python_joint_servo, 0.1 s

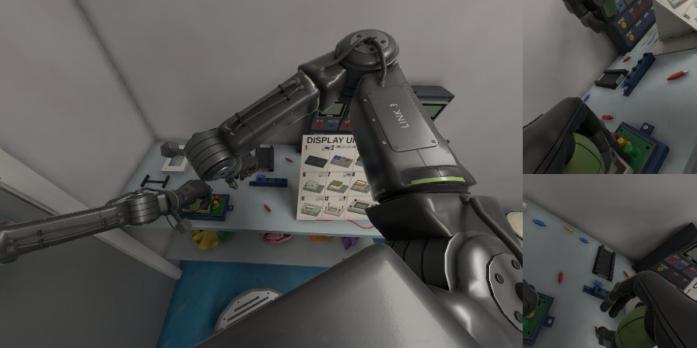R joints 109 23 -107 124 75 -100 139, 404 -102 202, 0 0 -100, 76 -65 0, 19, tips 15 30 124, 24 64 125, 6 64 125, -10 41 66, -22 39 59. L joints 86 34 -116 107 32 -20 56, 460 -7 69, 12 -22 -97, -52 82 -25, 0, tips 21 -44 80, 18 -47 124, 6 -44 74, -10 -40 66, -23 -38 60. Torso joints 430. Base. Head -25 49. Camera 94 -33 595, 59 -27 -76, -42 -91 0
right.servo_j([1.909, 0.407, -1.871, 2.164, 1.314, -1.751, 2.422])
right.gripper.move(0.019)
right.move_thumb(0.015, 0.030, 0.124)
right.move_index(0.024, 0.064, 0.125)
right.move_middle(0.006, 0.064, 0.125)
right.move_ring(-0.010, 0.041, 0.066)
right.move_little(-0.022, 0.039, 0.059)
left.servo_j([1.505, 0.591, -2.018, 1.870, 0.562, -0.354, 0.984])
left.gripper.move(0.000)
left.move_thumb(0.021, -0.044, 0.080)
left.move_index(0.018, -0.047, 0.124)
left.move_middle(0.006, -0.044, 0.074)
left.move_ring(-0.010, -0.040, 0.066)
left.move_little(-0.023, -0.038, 0.060)
torso.move(0.430)
base.move(0.000, 0.000, 0.000)
head.move(-0.436, 0.864)

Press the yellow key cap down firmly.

right.servo_j([1.909, 0.406, -1.870, 2.166, 1.314, -1.752, 2.424])
right.gripper.move(0.018)
right.move_index(0.024, 0.064, 0.126)
right.move_ring(-0.010, 0.040, 0.066)
right.move_little(-0.021, 0.039, 0.059)
left.servo_j([1.477, 0.535, -2.003, 1.802, 0.563, -0.348, 0.984])
left.move_middle(0.006, -0.043, 0.074)
left.move_ring(-0.010, -0.040, 0.067)
head.move(-0.434, 0.863)
